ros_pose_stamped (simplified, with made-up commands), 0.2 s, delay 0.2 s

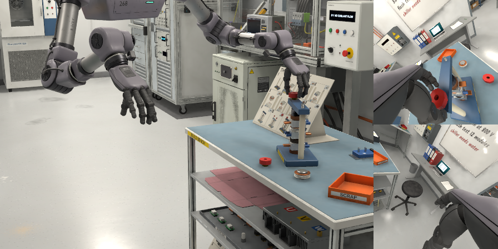R 502 -368 314, 0 0 -100, 100 0 0, 96, tips 15 -12 123, 26 105 124, 5 106 125, -16 106 122, -40 102 103. L 449 465 243, 0 0 -100, -98 20 0, 53, tips 15 -13 124, 24 -81 126, 5 -81 126, -11 -40 66, -27 -38 59. Base. Camera 1616 -1283 657, -69 68 -25, 71 71 -1
right_pose: {position: {x: 0.5024, y: -0.3677, z: 0.3135}, orientation: {x: 0.707, y: 0.707, z: -0.001, w: 0.000}}
right_gripper: {position: 0.0960}
right_thumb: {thumb_x: 0.0150, thumb_y: -0.0120, thumb_z: 0.1231}
right_index: {index_x: 0.0259, index_y: 0.1054, index_z: 0.1244}
right_middle: {middle_x: 0.0050, middle_y: 0.1063, middle_z: 0.1253}
right_ring: {ring_x: -0.0161, ring_y: 0.1062, ring_z: 0.1217}
right_little: {little_x: -0.0397, little_y: 0.1020, little_z: 0.1032}
left_pose: {position: {x: 0.4486, y: 0.4647, z: 0.2428}, orientation: {x: 0.631, y: -0.776, z: 0.000, w: 0.001}}
left_gripper: {position: 0.0534}
left_thumb: {thumb_x: 0.0148, thumb_y: -0.0128, thumb_z: 0.1243}
left_index: {index_x: 0.0236, index_y: -0.0809, index_z: 0.1256}
left_middle: {middle_x: 0.0050, middle_y: -0.0814, middle_z: 0.1256}
left_ring: {ring_x: -0.0113, ring_y: -0.0403, ring_z: 0.0661}
left_little: {little_x: -0.0271, little_y: -0.0378, little_z: 0.0593}
base: {forward: 0.0000, left: 0.0000, turn_left: 0.000}

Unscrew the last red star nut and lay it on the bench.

right_pose: {position: {x: 0.5024, y: -0.3674, z: 0.3134}, orientation: {x: 0.707, y: 0.707, z: 0.000, w: 0.000}}
left_pose: {position: {x: 0.4485, y: 0.4652, z: 0.2390}, orientation: {x: 0.631, y: -0.776, z: -0.001, w: 0.000}}
left_gripper: {position: 0.0393}
left_thumb: {thumb_x: 0.0148, thumb_y: -0.0200, thumb_z: 0.1243}
left_index: {index_x: 0.0228, index_y: -0.0724, index_z: 0.1256}
left_middle: {middle_x: 0.0050, middle_y: -0.0734, middle_z: 0.1256}
left_ring: {ring_x: -0.0114, ring_y: -0.0403, ring_z: 0.0659}
left_little: {little_x: -0.0273, little_y: -0.0377, little_z: 0.0594}
base: {forward: 0.0000, left: -0.0001, turn_left: 0.000}
